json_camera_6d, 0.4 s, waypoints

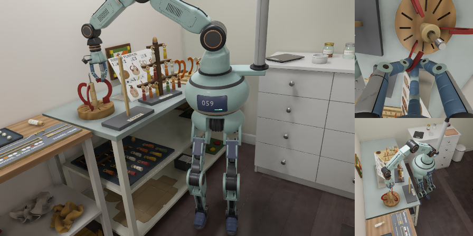R -407 -209 1413, 11 93 36, -54 -25 81, 1, tips 0 -10 146, 6 5 146, -5 5 146. Base. Camera 1283, -7 -91 -40
{"arm": {"position": [-0.407, -0.209, 1.413], "rotation": [-0.835, 0.281, -0.472, -0.539, -0.247, 0.805], "gripper": 0.001, "thumb": [0.000, -0.010, 0.146], "index": [0.006, 0.005, 0.146], "middle": [-0.005, 0.005, 0.146]}, "base": [0.000, 0.000, 0.000]}

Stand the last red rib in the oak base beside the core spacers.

{"arm": {"position": [-0.406, -0.200, 1.417], "rotation": [-0.834, 0.281, -0.474, -0.540, -0.247, 0.804], "gripper": 0.010, "thumb": [0.000, 0.007, 0.137], "index": [-0.013, -0.009, 0.131], "middle": [0.013, -0.008, 0.132]}, "base": [-0.001, 0.000, 0.000]}
